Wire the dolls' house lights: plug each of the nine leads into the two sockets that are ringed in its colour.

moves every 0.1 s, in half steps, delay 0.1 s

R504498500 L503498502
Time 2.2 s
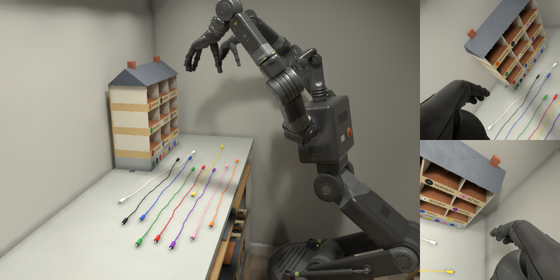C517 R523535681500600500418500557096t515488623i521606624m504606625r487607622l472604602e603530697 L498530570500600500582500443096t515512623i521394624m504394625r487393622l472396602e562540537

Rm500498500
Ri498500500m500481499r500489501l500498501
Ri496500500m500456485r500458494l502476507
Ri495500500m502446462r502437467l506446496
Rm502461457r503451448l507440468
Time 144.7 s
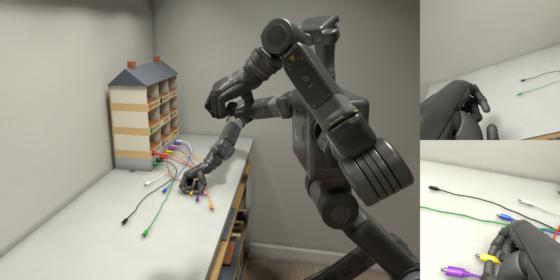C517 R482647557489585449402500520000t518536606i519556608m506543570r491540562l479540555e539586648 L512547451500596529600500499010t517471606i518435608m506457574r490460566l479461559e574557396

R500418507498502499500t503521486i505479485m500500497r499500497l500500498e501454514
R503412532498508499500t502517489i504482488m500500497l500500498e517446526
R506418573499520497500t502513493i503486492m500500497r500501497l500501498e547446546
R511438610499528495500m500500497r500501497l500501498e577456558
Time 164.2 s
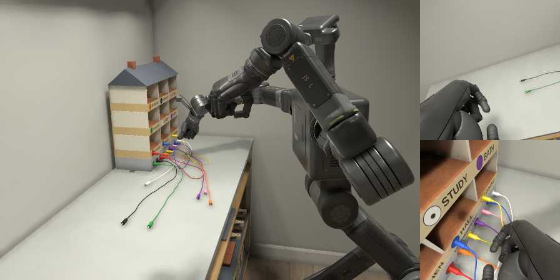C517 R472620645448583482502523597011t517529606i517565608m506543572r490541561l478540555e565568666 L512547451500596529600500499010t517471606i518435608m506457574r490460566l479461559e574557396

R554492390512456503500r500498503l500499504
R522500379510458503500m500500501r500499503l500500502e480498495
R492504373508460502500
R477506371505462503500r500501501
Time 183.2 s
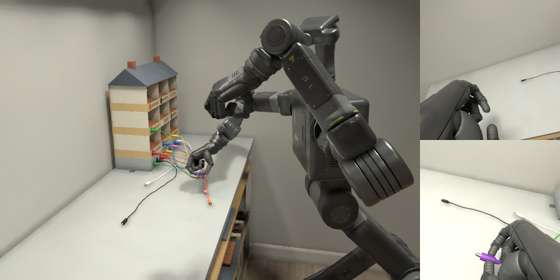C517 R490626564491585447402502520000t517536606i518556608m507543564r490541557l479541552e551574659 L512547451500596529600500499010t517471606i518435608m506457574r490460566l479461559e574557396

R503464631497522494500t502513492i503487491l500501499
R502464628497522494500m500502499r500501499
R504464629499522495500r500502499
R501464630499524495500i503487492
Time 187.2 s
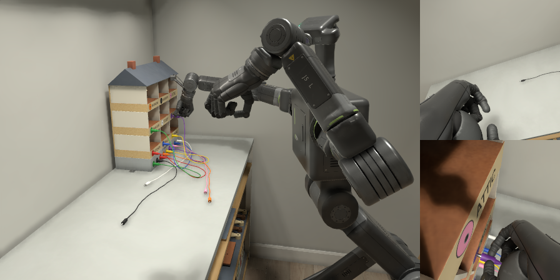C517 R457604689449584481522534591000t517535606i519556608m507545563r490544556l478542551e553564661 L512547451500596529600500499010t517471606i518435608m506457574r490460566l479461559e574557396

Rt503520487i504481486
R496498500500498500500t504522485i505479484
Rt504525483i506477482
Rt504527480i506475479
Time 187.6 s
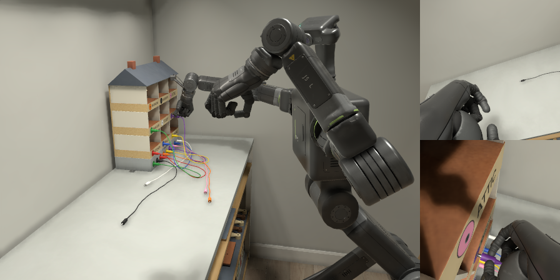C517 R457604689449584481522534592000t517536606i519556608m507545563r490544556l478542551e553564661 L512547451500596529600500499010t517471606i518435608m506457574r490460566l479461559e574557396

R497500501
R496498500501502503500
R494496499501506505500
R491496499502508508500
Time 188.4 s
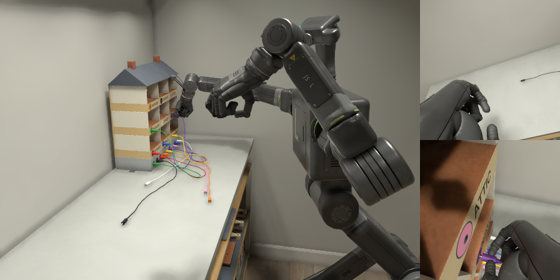C517 R455604690444581486527534590000t515537606i518557609m507545563r490544556l478542551e553565661 L513547451500596529600501498010t517471606i518435608m506457574r490460566l479461559e574557396

R477494500
R478496499500500500500
hold
hold
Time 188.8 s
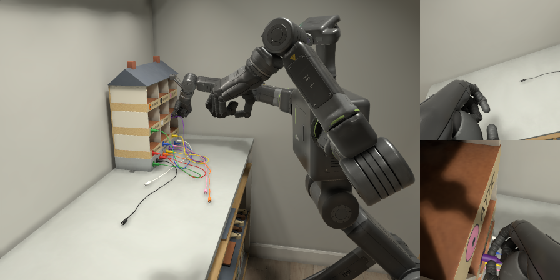C517 R454604690444582486528534590000t514537606i518557609m507545563r490544556l478542551e551564660 L513547451500596529600501498010t517471606i518435608m506457574r490460566l479461559e574557396

hold
R494498499t503514492i503485491
R501498498500500500500t500500501i500499500
R503498499t500499500i500501500
R503496499t500498500i500502500
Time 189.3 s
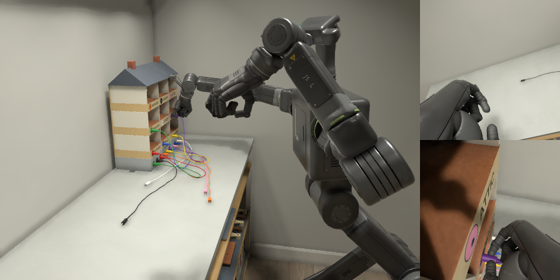C517 R454603690444582486528534590001t514535607i518558609m507545563r490544556l478542551e552564660 L512547451500596529600500499010t517471606i518435608m506457574r490460566l479461559e574557396

R513480501t500498499i500502499
R532462500503498499500t500497500i500502500
R561456487507488500500t501493501i499507499m500499504r500498503l501498502
R587464469512476500500t502495500i499506499m500499506r500499503l500499503
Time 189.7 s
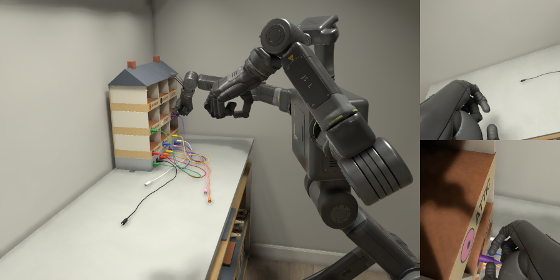C517 R458599690444582486527533590005t514533606i518560609m507545563r490544556l478542551e558563663 L512547451500596529600500499010t517471606i518435608m506457574r490460566l479461559e574557396

R607472451515464502500t502497500m500500506r500499505l500498506
R612478438518458501500t502500500i500501500m499500506r500499503l500499504
R600488415518454501500m499500505r500497504
R578500393516450500500m500500504r500498503l500500502
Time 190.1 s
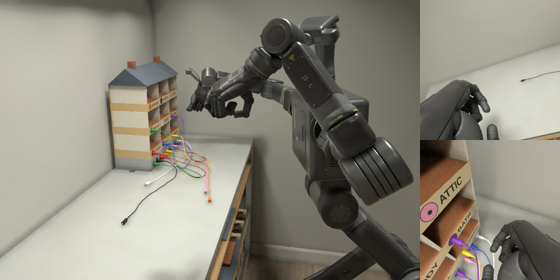C517 R481594677448583482500521598011t517529606i518566608m506544572r490541562l478540557e583564669 L513547451500596529600500499010t517471606i518435608m506457574r490460566l479461559e574557396

R539518377513452501500i500499500m500500502r500499503
R505532371508458502500r500500502
R482540367505462503500r500500502l501500501
R474542369503462502500
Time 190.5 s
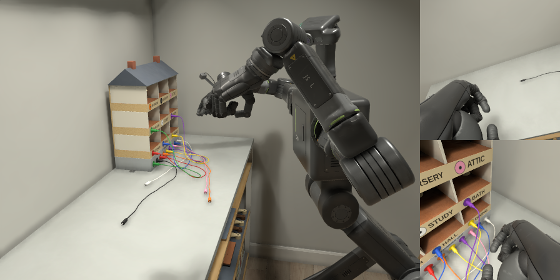C517 R486598655452584475474514596010t517529606i518565608m506544574r490540565l478540558e588565669 L513547451500596529600500499010t517471606i518435608m506457574r490460566l479461559e574557396

R472540368503462502500
R471540370503464502500l500499501e436504495
R470540372505466503500e426502492
R470538372505466503500
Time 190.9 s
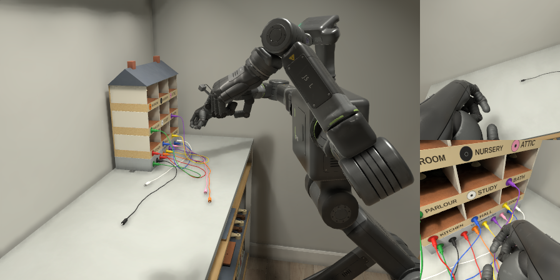C517 R480607626459584465448510585010t517529606i518565608m506544574r490540566l479539560e576565668 L512547451500596529600500499010t517471606i518435608m506457574r490460566l479461559e574557396

R466540374505464503500
R457542378502462504500
R435546393504460505500
R413544415504460505500e408516459
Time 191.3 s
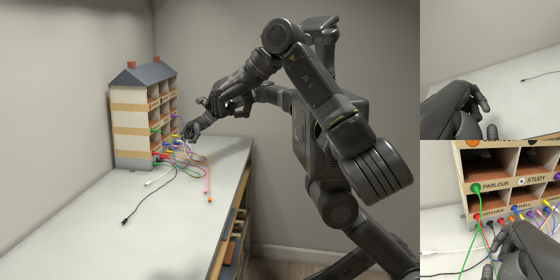C517 R471616601467585459428505569010t517529606i518565608m506544574r490540566l479539560e558569663 L512547451500596529600500499010t517471606i518435608m506457574r490460566l479461559e574557396

R389546441504462505500e413514455
R378546464503464506500e421516452
R384556477501468505500e429524450
R401566484501474505500e438528451
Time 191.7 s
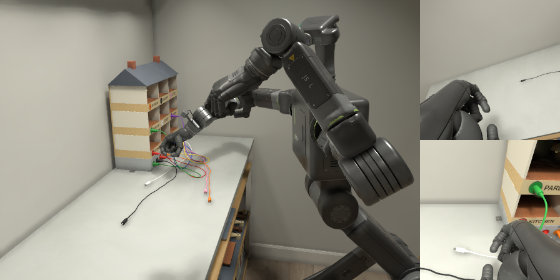C517 R449626591476585453413502549010t517529606i518565608m506544574r490540566l479539560e541572653 L512547451500596529600500499010t517471606i518435608m506457574r490460566l479461559e574557396

R434570487500484504500e454530460
R463566492
R485542498
R496516502
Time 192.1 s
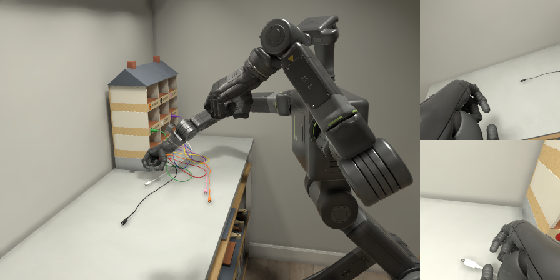C517 R440639588478585452409501542010t517529606i518565608m506544574r490540566l479539560e534578647 L512547451500596529600500499010t517471606i518435608m506457574r490460566l479461559e574557396

R501500505502500501500
R502498504
R501498503500500500500
hold
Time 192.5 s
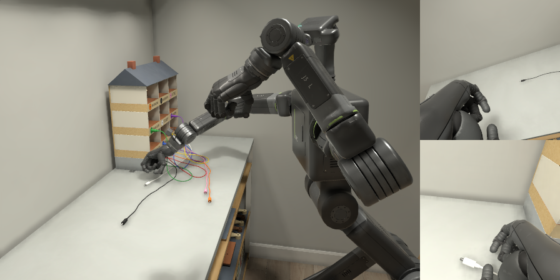C517 R440639589478585452409500542010t517529606i518565608m506544574r490540566l479539560e534578647 L512547451500596529600500499010t517471606i518435608m506457574r490460566l479461559e574557396

R497504489
R490516469500504500500
R487526458500506500500
R488532465
R493532480499502502500
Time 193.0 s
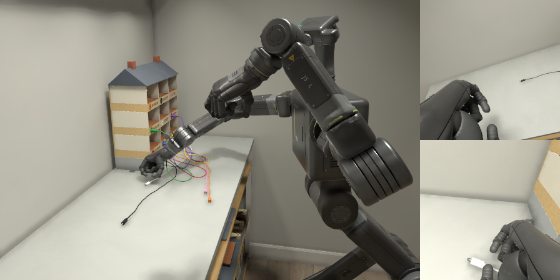C517 R438643583477585452410500544010t517529606i518565608m506544574r490540566l479539560e530582642 L512547451500596529600500499010t517471606i518435608m506457574r490460566l479461559e574557396

R496528491
R500520496
hold
hold
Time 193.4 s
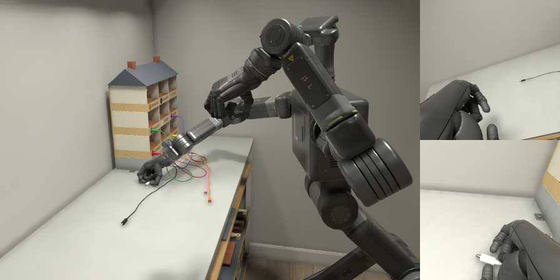C517 R437648580476585452410500544010t517529606i518565608m506544574r490540566l479539560e530585640 L512547451500596529600500499010t517471606i518435608m506457574r490460566l479461559e574557396

hold
Rt500499500
Rt500505500i500495500
hold
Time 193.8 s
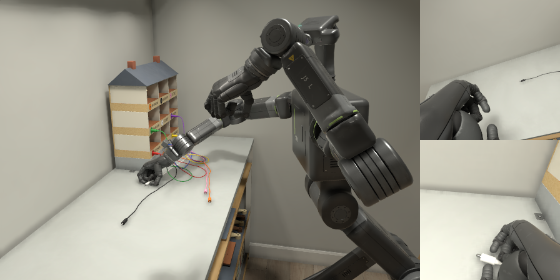C517 R437648580476585452410500544009t518530606i518564608m506544574r490540566l479539560e530585640 L512547451500596529600500499010t517471606i518435608m506457574r490460566l479461559e574557396

Rt500504500i501495500
Ri501495500
Rt500501500i501495500
Rt500502500i500497500
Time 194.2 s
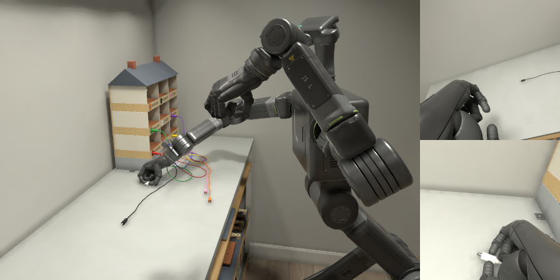C517 R437648580476585452410500544002t518534606i519558608m506544574r490540566l479539560e530585640 L512547451500596529600500499010t517471606i518435608m506457574r490460566l479461559e574557396

Rt501508496i502490495m500500499r500501499l500501499
Rt502519488i504481487m500500497r500500497l501500497
Rt503523485i505478484l501500497
Rt502520488i503480486m500500497r500500497l501501497
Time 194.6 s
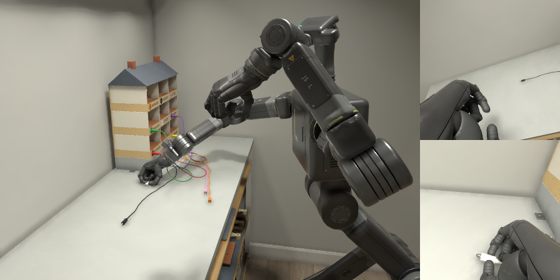C517 R437648580476585452410500544000t518536606i519556608m506544571r490540564l479539557e530585640 L512547451500596529600500499010t517471606i518435608m506457574r490460566l479461559e574557396

R502490504t503523485i505478484m500500497r500500497l501500497
R502472504t504525482i506476481m500500497r500500497l500500498e498482503
R504446505500502500500m500500497r500500497l500500498e502466513
R510424506498504499500t503521486i505479484m500500497r500500497l500500498e506458517
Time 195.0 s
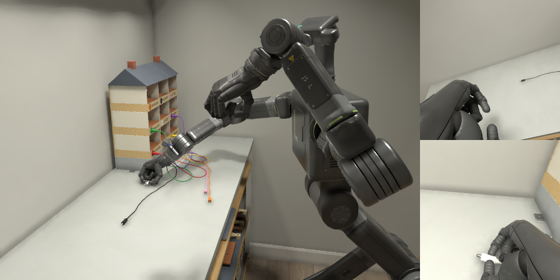C517 R437643581476585452411500545000t517536606i518556608m506544568r491540560l479539554e530582641 L512547451500596529600500499010t517471606i518435608m506457574r490460566l479461559e574557396

R536418514499512497500t503516490i504483488m500500497l500501498e522460534
R569418528498522496500t502512492i503486491m500500497r500501497l500501498e543464550
R600430539496530495500t502513492m500500497l500501498e560470560
R612434546496536495500t502516490i504483488m500501498r499501499
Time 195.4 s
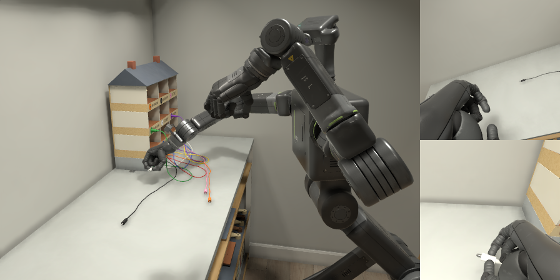C517 R446630584473585454416502554000t517536606i519556608m506544564r491540557l479540552e537575650 L512547451500596529600500499010t517471606i518435608m506457574r490460566l479461559e574557396

R616440551495538493500t502519488i504481486r499502499l500501499
R612444558495540493500t503521486i505479484
R599442573495540493500t504524483i506477481
R578442589495540493500t504526481i506475479r500501500
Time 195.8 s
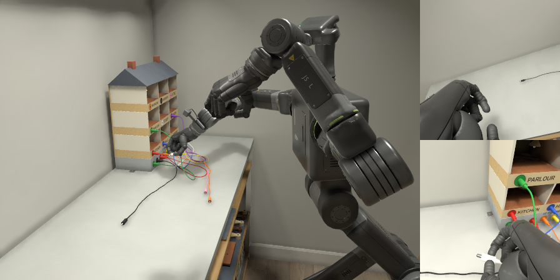C517 R470617597463584461435507576000t517536606i518556608m506545563r490542556l478542551e551570660 L512547451500596529600500499010t517471606i518435608m506457574r490460566l479461559e574557396

R557442605494540494500
R540446615494540494500e575472530
R529446623494540494500
R523446624494540494500
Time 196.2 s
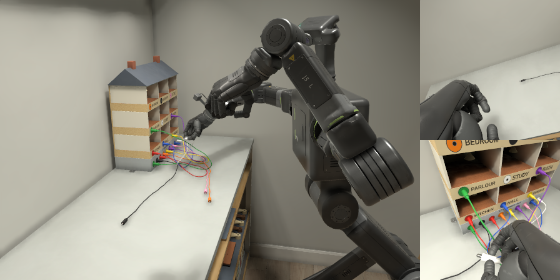C517 R478607616457584467456512589000t517536606i518557608m506545563r490543556l478542551e567565666 L512547451500596529600500499010t517471606i518435608m506457574r490460566l479461559e574557396

R513452621491542495500t504522484i506477482r500501499
R493462616487548495500t503518488i504481486m500501498r500501498l500501499
R466478603482554494500t502514491i503484489
R438496580481556493500t502513492i503486490
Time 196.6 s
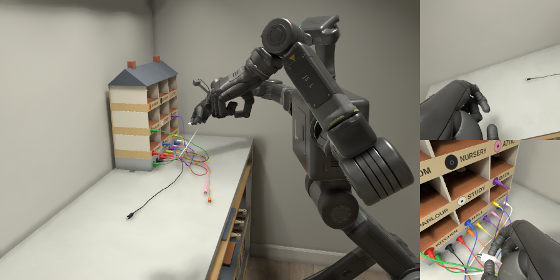C517 R479598640451584475485521597000t517536606i519556608m506545561r490543555l478542550e572564667 L513547451500596529600500499010t517471606i518435608m506457574r490460566l479461559e574557396

R419514560481552493500m500500501r499500500
R409524547482544494500r500500501l500500501e410496469
R411526534488532497500t502516490i503483488
R423522522t503519488i504481486r500500501
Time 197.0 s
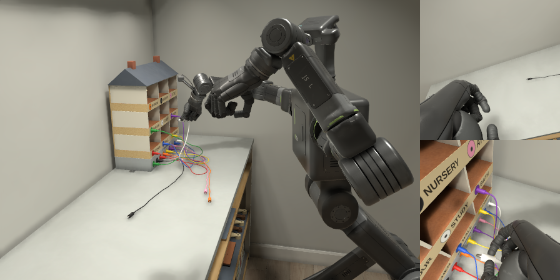C517 R463601652447583480518534592000t517536606i519556608m506546562r490543555l478543550e555564662 L512547451500596529600500499010t517471606i518435608m506457574r490460566l479461559e573557396

R446518513499506502500t503521486i504479484
Rt503524484i505477482l501499500
Rt504523484
Rt503519488i504480486m500500499r500501499l500500499
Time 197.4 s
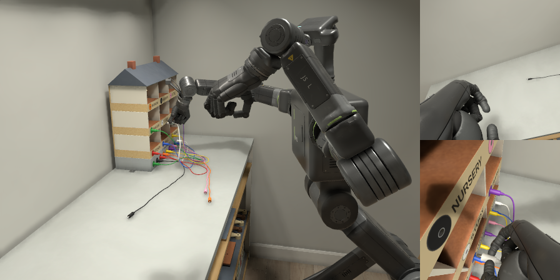C517 R454604655446582482523535591000t517536606i519556608m506546562r490543556l478542550e550565659 L512547451500596529600500499010t517471606i518435608m506457574r490460566l479461559e573557396

Rt502515491i503484489r500501498
R497498501t502512493i503487492
R489496503502500497500r499500500l501500500
R482494503501502494500m500500501l501500501
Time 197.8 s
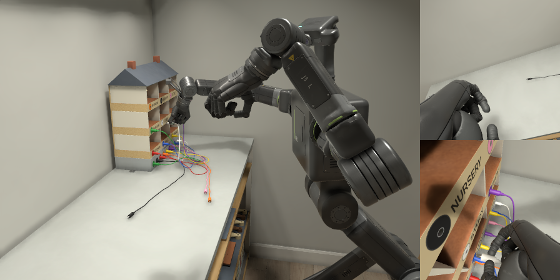C517 R453604655447583482523534591000t517536606i518556608m506546561r490544554l478542549e549565659 L512547451500596529600500499010t517471606i518435608m506457574r490460566l479461559e573557396

R480496502
R483498502
R487498502
R489498503
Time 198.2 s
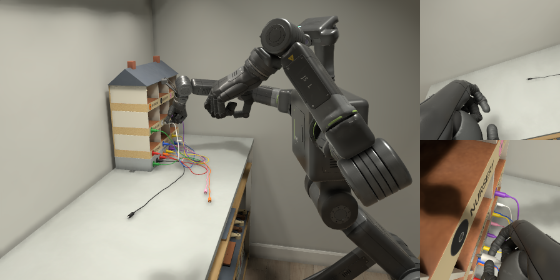C517 R449604656448584483524534591000t517535606i518556608m506546562r489544555l478542550e545564656 L512547451500596529600500499010t517471606i518435608m506457574r490460566l479461559e573557396

R492498502
Rt502514492i503486491r500499501
Rt503516490i504484488
Rt503519488i504481486
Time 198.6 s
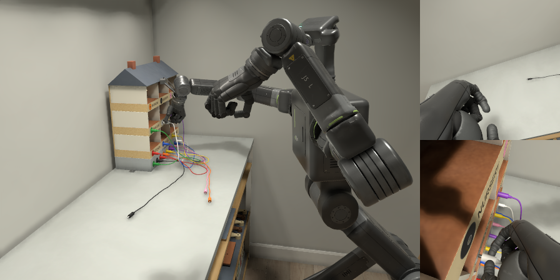C517 R449604656448584483524534591000t517536606i519556608m506546562r489543556l478542550e544564656 L512547451500596529600500499010t517471606i518435608m506457574r490460566l479461559e573557396

Rt503521486i505479484
R497498501500502500500t504525483i506476481
R494498499501504503500t504526481i506475479
R492498498501506505500t505526481
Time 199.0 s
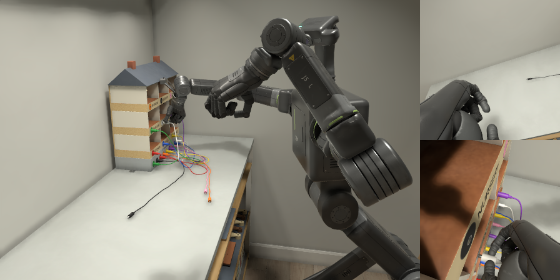C517 R448604656448584484525534591000t517536606i518556608m506546562r489543556l478542550e544564655 L512547451500596529600500499010t517471606i518435608m506457574r490460566l479461559e573557396

R489496498500508507500
R488494497501508505500
R485494498501506503500
R487494499
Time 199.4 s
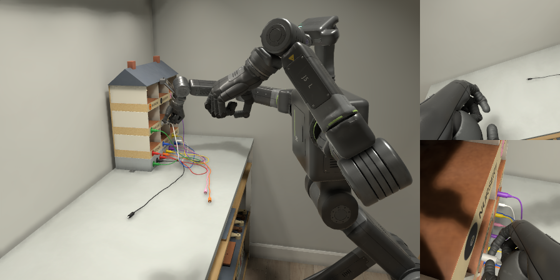C517 R447604656445582487529534589000t516537606i518557608m506546562r489543556l478542550e542565654 L512547451500596529600500499010t517471606i518435608m506457574r490460566l479461559e573557396

R484494500
R482494499
hold
hold
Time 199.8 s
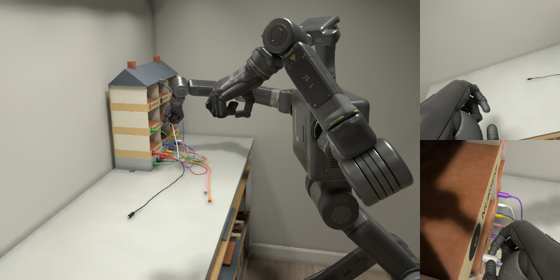C517 R447604656445582487530534589000t515537605i518557609m506546562r489543556l478542550e541565654 L513547451500596529600501498010t517471606i518435608m506457574r490460566l479461559e573557396

R493496500t505519487i505479485
R502498501500498500500t502507496i502492496
R503498499t500499500i500501500
R503496499
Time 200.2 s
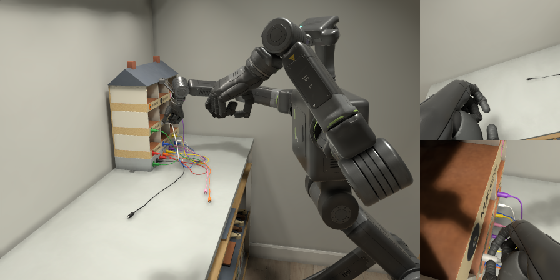C517 R447604656445582487529534590001t516536606i519557609m506546562r489543556l478542550e542565655 L512547451500596529600500499010t517471606i518435608m506457574r490460566l479461559e573557396

R512480500t499498500i499502500
R528464500502496501500t500498500i500502500
R553458492504480500500t500494500i499506499m500499502r500499501l500499501e551484532
R571466481509462501500t501494501i499506499m500498506r500500503l501497503e579488543
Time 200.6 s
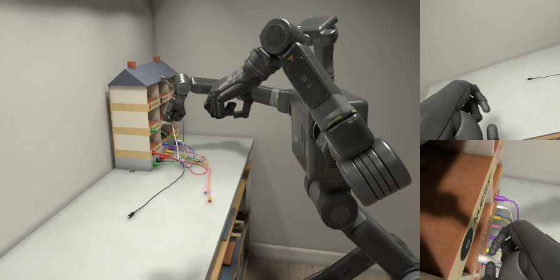C517 R451599655445582485525533591006t515533606i518561609m506545562r489543556l478542551e547563658 L512547451500596529600500499010t517471606i518435608m506457574r490460566l479461559e573557396

R583474472511448502500t502496500m500498507r500500504l500499504
R583480467511442504500t502499501i500501500m500499507r500499503l501498504
R582486462511440504500m500500506r501497504l501499505
R578490457511440504500r501498504
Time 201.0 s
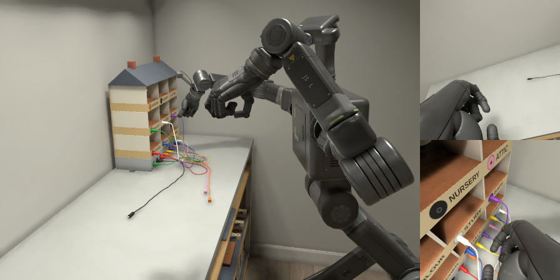C517 R470594648452583471483524596011t517529607i517565608m506543572r490540562l479539557e567563666 L512547451500596529600500499010t517471606i518435608m506457574r490460566l479461559e574557396

R572496447511440504500m500500503r500499505
R566506437511440504500r500500502l500500502
R558522420509440505500r500500502
R548536405508440507500
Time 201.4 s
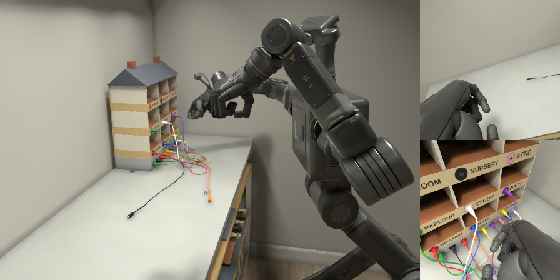C517 R482596636462584461450516585010t517529607i518565608m506543574r490540565l478539559e583564669 L512547451500596529600500499010t517471606i518435608m506457574r490460566l479461559e574557396

R534548393505444507500
R525556388505448507500
R520560385503452506500
R520560385503450506500
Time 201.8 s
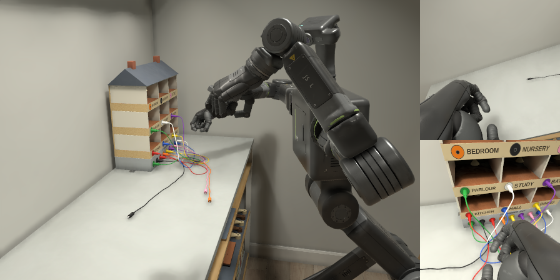C517 R489607614474584453422510561010t517529607i518565608m506543574r490540566l478539560e584565669 L513547451500596529600500499010t517471606i518435608m506457574r490460566l479461559e574557396

R521560383503450506500
R522560386503450506500
R520562385502452508500e437516489
R520564389502454508500
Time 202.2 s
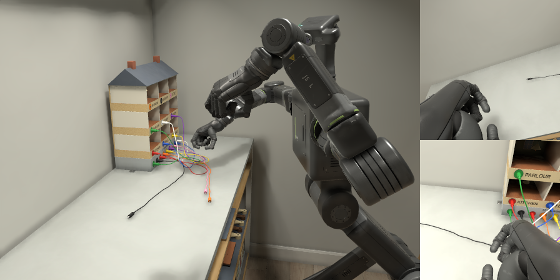C517 R494621587488584448404504528010t517529607i518565608m506543574r490540566l478539560e574569668 L512547451500596529600500499010t517471606i518435608m506457574r490460566l479461559e574557396

R516570401503460506500
R515578418502468504500
R509576445501480503500
R505566468499490502500
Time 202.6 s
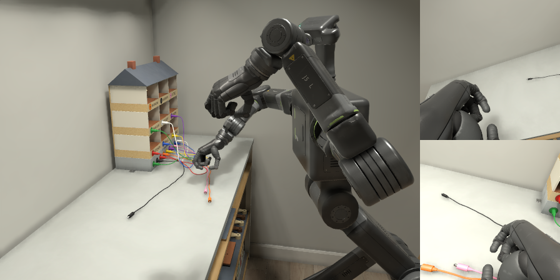C517 R497634573496585448400501509010t517529607i518565608m506543574r490540566l478539560e561575664 L512547451500596529600500499010t517471606i518435608m506457574r490460566l479461559e574557396

R500542488
R499516497
hold
hold
